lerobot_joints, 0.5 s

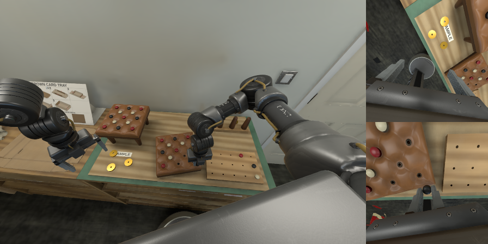R joints 81 23 -113 122 -71 -21 15, 372 -170 109, 0 -1 -100, -15 -99 1, 22. L joints 112 40 -117 125 -70 7 21, 441 271 283, 0 0 -100, 48 -88 0, 110. Torso joints 906. Base. Head -16 49. Camera 126 -21 749, 63 -18 -75, -27 -96 0
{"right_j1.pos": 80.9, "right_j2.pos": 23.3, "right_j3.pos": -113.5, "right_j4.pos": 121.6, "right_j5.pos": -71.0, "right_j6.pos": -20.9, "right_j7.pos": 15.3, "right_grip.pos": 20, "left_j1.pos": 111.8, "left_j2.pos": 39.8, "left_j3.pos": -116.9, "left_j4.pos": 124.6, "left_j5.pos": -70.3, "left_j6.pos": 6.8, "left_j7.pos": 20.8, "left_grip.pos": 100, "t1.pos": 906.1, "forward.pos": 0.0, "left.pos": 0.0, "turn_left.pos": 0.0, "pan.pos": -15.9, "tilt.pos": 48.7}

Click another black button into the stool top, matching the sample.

{"right_j1.pos": 83.7, "right_j2.pos": 9.8, "right_j3.pos": -113.7, "right_j4.pos": 107.6, "right_j5.pos": -67.8, "right_j6.pos": -13.2, "right_j7.pos": 15.3, "right_grip.pos": 0, "left_j1.pos": 111.8, "left_j2.pos": 39.6, "left_j3.pos": -116.9, "left_j4.pos": 124.7, "left_j5.pos": -70.3, "left_j6.pos": 6.9, "left_j7.pos": 21.0, "left_grip.pos": 100, "t1.pos": 906.0, "forward.pos": 0.1, "left.pos": 0.0, "turn_left.pos": 0.0, "pan.pos": -15.8, "tilt.pos": 48.7}
